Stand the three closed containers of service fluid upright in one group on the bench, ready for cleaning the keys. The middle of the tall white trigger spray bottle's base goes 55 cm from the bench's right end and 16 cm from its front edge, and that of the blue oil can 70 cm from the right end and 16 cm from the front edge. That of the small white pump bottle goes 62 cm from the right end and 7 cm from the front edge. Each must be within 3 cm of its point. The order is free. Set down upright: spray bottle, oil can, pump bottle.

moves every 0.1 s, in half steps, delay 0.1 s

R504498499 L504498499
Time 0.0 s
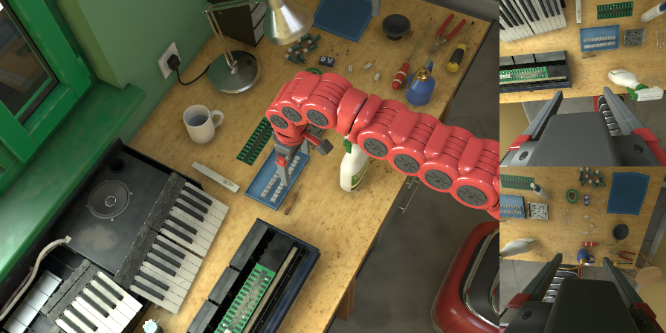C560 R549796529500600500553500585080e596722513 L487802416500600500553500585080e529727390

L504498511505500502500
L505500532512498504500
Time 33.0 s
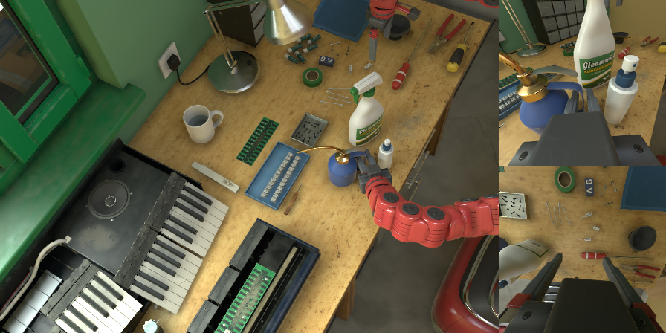C560 R549840529500600500553500585080e596766513 L531869462484539591599500517015e590850400

L511472441e498504458
L514470431e497510439
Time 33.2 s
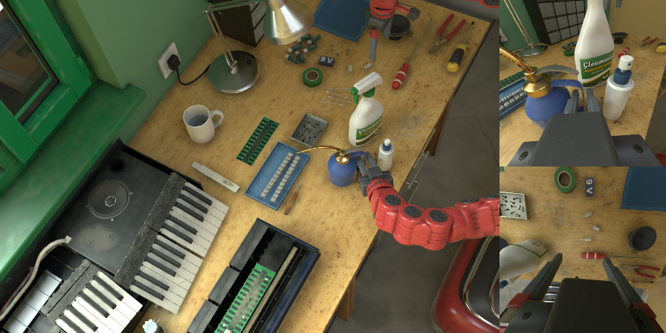C560 R549840529500600500553500585080e596766513 L531867458484540590598500518015e591850399

L509476423503498508500e506520421
L501480413505496515540e511524411
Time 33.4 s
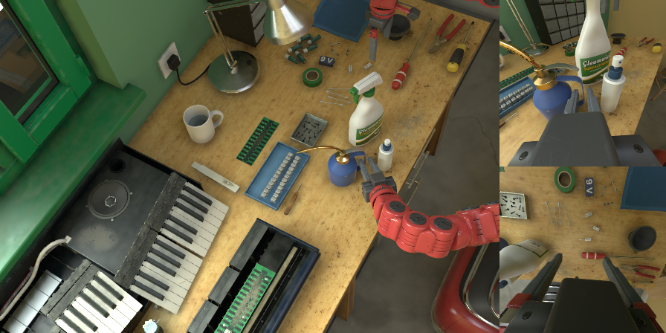C560 R549840529500600500553500585080e596766513 L532865452484540590598500518015e591851394

L492486401507498514540e507524394
L486484390505500509540e487512379
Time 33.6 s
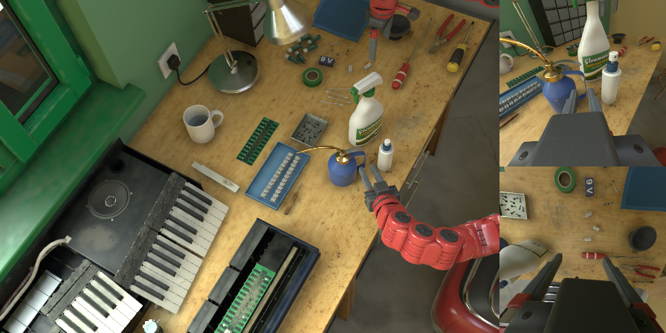C560 R549840529500600500553500585080e596766513 L532864444480537591598505519026e592852387

L481480388502502499540e468496375
L480472397497504492532e458480381
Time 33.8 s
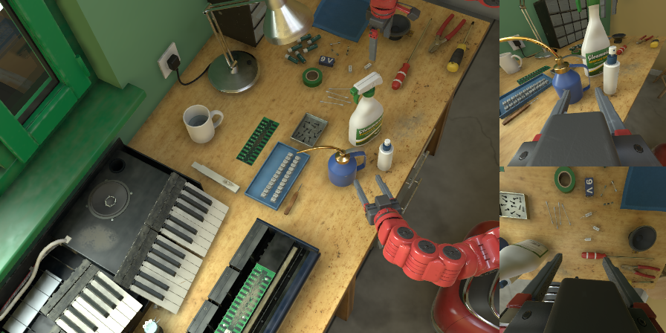C560 R549840529500600500553500585080e596766513 L531863435479535591598507519055e592854377

L485472416495504487500e457472398
L490476438495504487500e464472422
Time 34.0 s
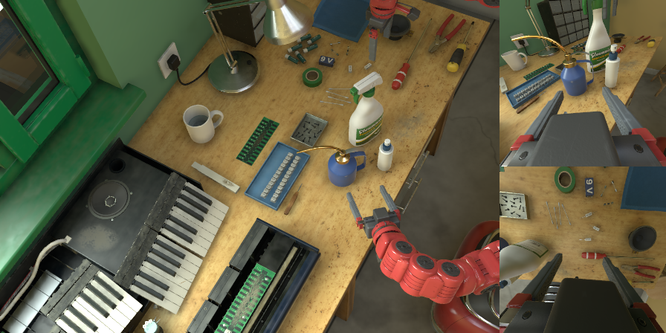C560 R549840528500600500553500585080e596766513 L529860426481537591598505518080e589853366

L495484463497502491500e477480453
hold
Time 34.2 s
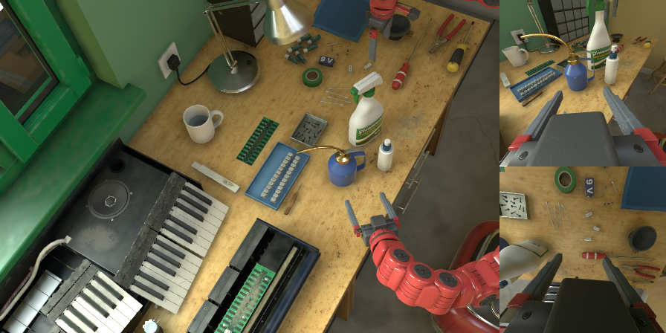C560 R549840528500600500553500585080e596766513 L528858421484539591598501517080e585850358

hold
hold
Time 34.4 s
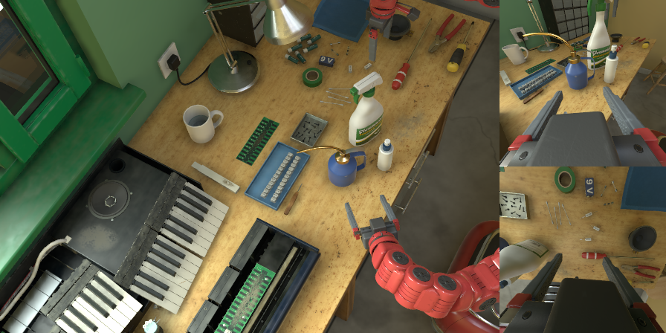C560 R549840528500600500553500585080e596766513 L528858419484539591599500517080e584849356

hold
hold
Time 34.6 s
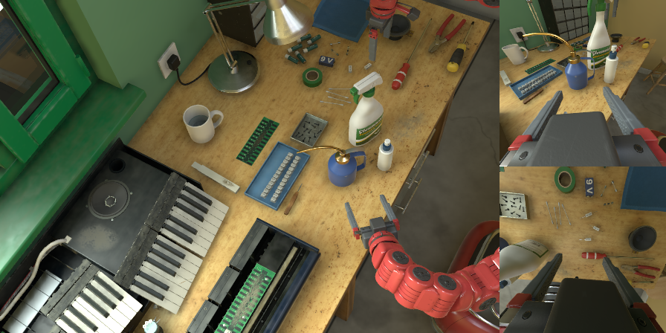C560 R549840529500600500553500585080e596766513 L528858420484539591599500517080e584849356

hold
hold
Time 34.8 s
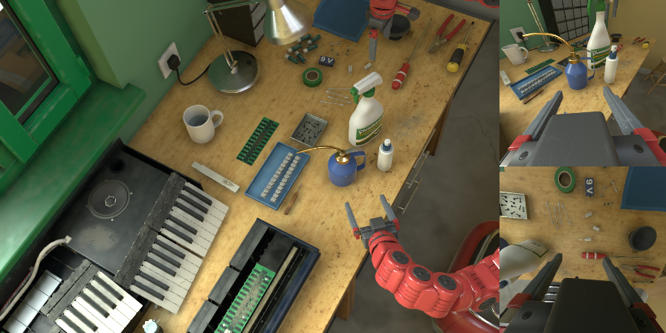C560 R549840528500600500553500585080e596766513 L528858420484539591599500517080e584849356

hold
hold
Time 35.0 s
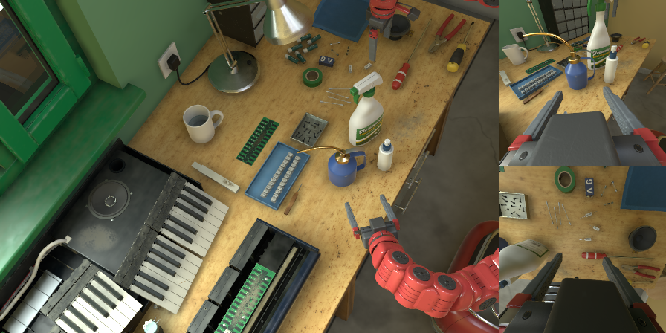C560 R549840529500600500553500585080e596766513 L528858420484539591599500517080e584849356

hold
hold
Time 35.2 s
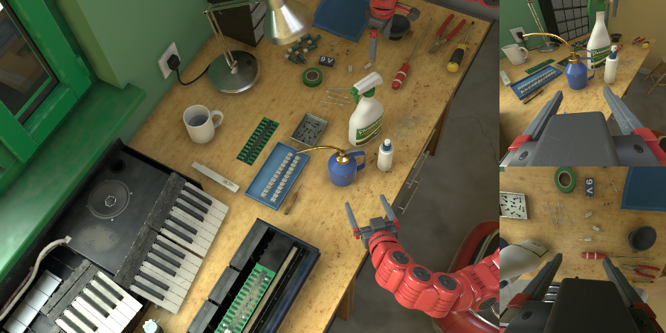C560 R549840529500600500553500585080e596766513 L528858420484539591599500517080e584849356

done
